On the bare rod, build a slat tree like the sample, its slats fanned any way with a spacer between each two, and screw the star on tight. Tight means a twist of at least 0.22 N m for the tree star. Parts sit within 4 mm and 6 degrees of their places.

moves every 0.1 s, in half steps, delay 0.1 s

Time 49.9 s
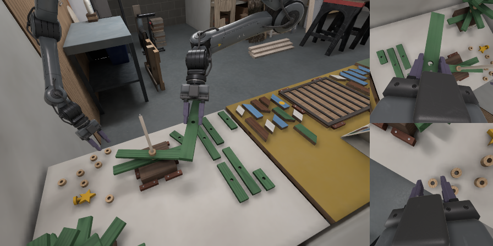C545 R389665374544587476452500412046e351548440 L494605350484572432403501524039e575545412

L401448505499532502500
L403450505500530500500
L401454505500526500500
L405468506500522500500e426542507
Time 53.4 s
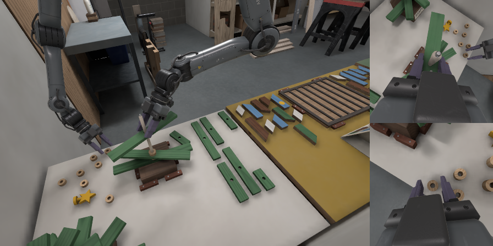C545 R390673374560573467452500412046e358554430 L452627353450572451431500572039e560558399

R498516499499500498500 L499590502500520500500
R498512501498500499460 L499576502500518500500
R500508500500500500460 L500562500502514501500
R500504500502500501460 L500548500502512501500
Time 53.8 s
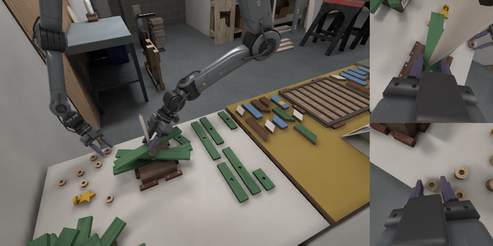C545 R390676374561572466452500412040e361556427 L452645353444572459441500581039e558559394

R498502499500500500460 L499532502500508500500
L499520502500504500513
hold
L500502500
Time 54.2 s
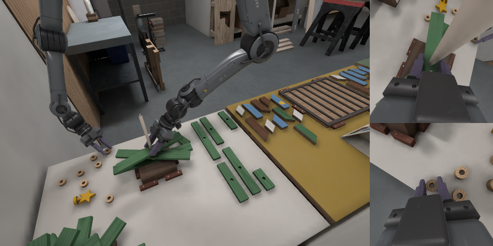C545 R390676373561572466452500412031e361556426 L452649353442571461444500583040e556560392

hold
hold
hold
R502490501 L511488507
R502474501 L524476517e532486502
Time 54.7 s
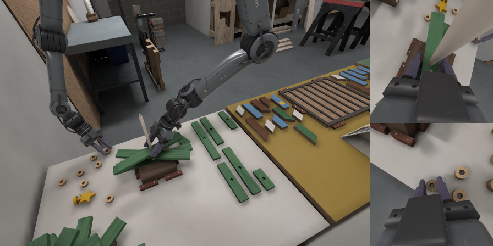C545 R390676373561572466452500412031e360555427 L452649353442572461444500583052e557560393

R509450498 L548464531501496498500e553474512
R518428494 L564454540501490498500e561464527
R529412493 L569460545503478497500e548464544
R536406489 L564470540503468497496
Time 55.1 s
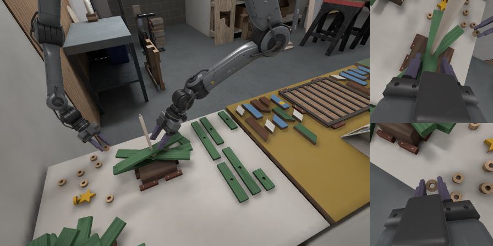C545 R393663373561572467452500412031e352549441 L463641360445573459439500580052e569553398

R541406486500498500500 L557478534503464497500
R548408484 L558486530503464495500
R555410481499498498500 L556492529503462495500
R557412482 L552496528505462495500
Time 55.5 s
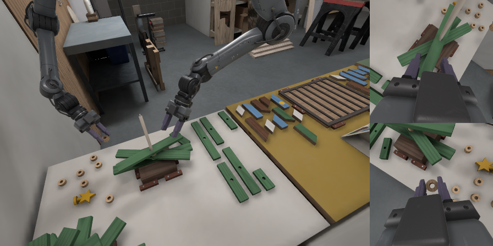C545 R402642370561572467453500412031e347542448 L476636368460576449421500561048e571549410

R557412482501498498500 L551500528505462495500
R558414482 L549504525505464497500
R558416482500498500500 L549512525505464497500
R561418481498496499500 L547518525505462497500
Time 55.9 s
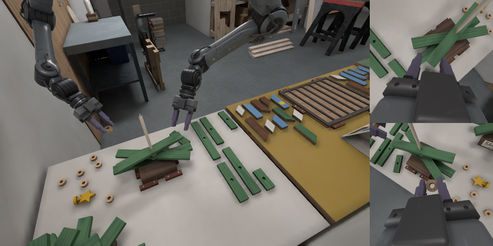C545 R415623366562572468454500411031e344539449 L487637374477579443407499537048e569547421

R561418479 L543522524505462497500
R563418480501498498500 L543528524507464498500
R565422480 L544532522507464498500e477504523
R568424479500498500500 L542536522506464500500
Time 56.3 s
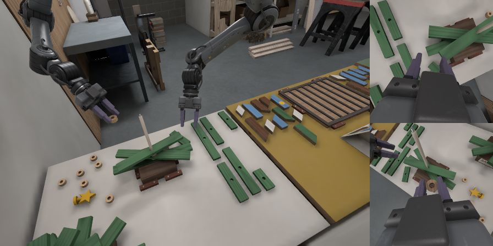C545 R429605362562572469455500410031e345542444 L497642379494582443400500510048e563547428

R570430479 L538540520506464500500
R570442479 L537544522506464500500
R568462479501498498500 L537550522508464502500
R563482480 L539554523508466502500
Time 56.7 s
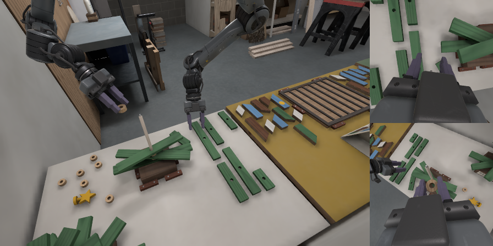C545 R444591357563572469456500410031e352550433 L506652384510584447402500482048e556548432

R554502483 L536554520506472500500
R545516487 L528550518504478501500
R527520493 L519536513502486501500
R511518497 L512522507502494501500
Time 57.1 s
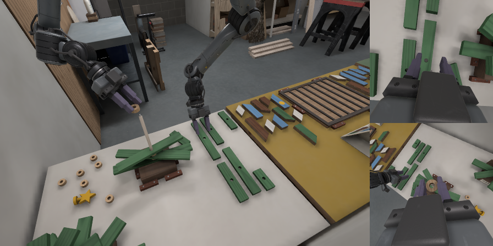C545 R455592354563571470457500410031e360555428 L513663388519586453407500463048e551550433

L503512503
L502504501
R500500500
hold
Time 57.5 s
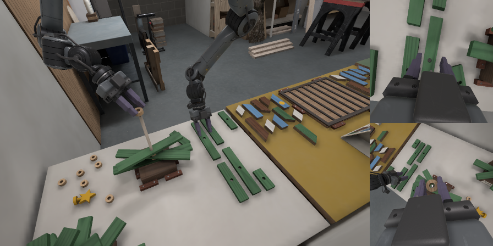C545 R456594353563571470457500410031e360556429 L514665389519587454408500461048e550550433

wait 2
R502500499
hold
R502500499
hold
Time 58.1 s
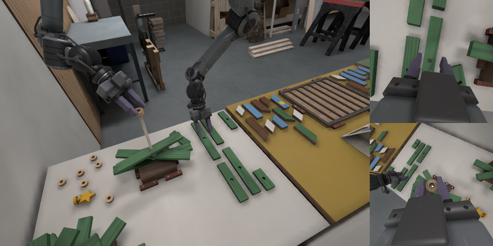C545 R456594353563571470457500410031e361556429 L514665389519587454408500461048e550550433

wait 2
R498502501
R498504501
R498506501
R498510499
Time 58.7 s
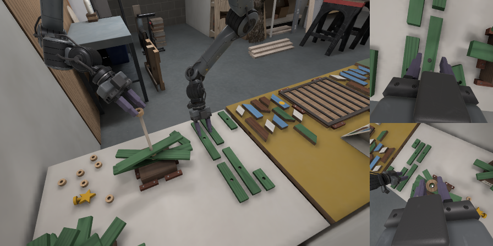C545 R456595353563571470457500410031e361556429 L514665389519587454408500461048e550550433

R500512500
R500512500
R500510500
R500510500
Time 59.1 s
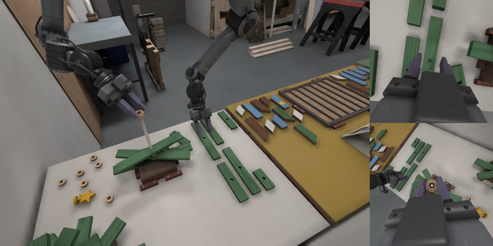C545 R456597353563571470457500410031e361556430 L514665389519587454408500461048e550550433

R500508500
hold
hold
R500502500
R500512500 L501508498495500497500
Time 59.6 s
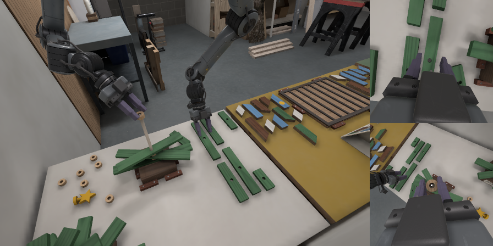C545 R456598353563571470457500410031e361556430 L514665389519587454408500461048e550550433

R500528500 L501516498489500495500
R499552502 L501520498481500493500
R500576500 L502524499478500490500
R500588500 L500522500480500490500
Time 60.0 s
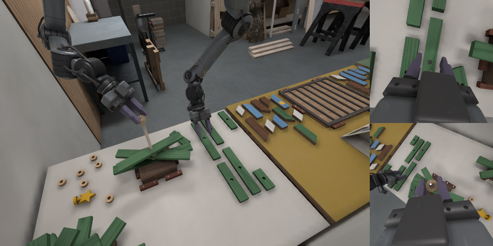C545 R456607353563571470457501410031e363557433 L515669388523580445408500461048e540554432

R500592500 L498518499483500493500
R500594500 L500518500489500495500
R499592502 L500518500493500496500
R500582500499500502500 L500516500
